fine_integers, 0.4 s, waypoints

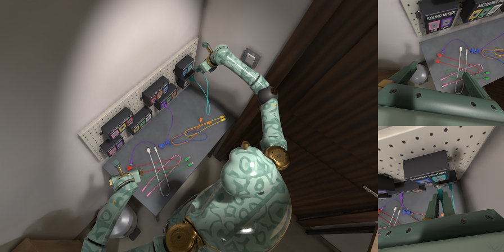R 653 -358 1166, 49 11 -87, 22 -98 0, 12. L 425 254 1061, 47 -18 -87, -35 -94 0, 110. Base. Camera 103 288 2103, 29 -36 -89, -63 -77 11
65285,-35751,116562,-29618,-3288,-7951,1177,42478,25397,106072,29010,-5183,7744,11000,0,0,0

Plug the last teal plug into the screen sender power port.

65865,-35778,115214,-29619,-3286,-7951,0,42488,25395,106068,29010,-5185,7745,11000,13,0,2
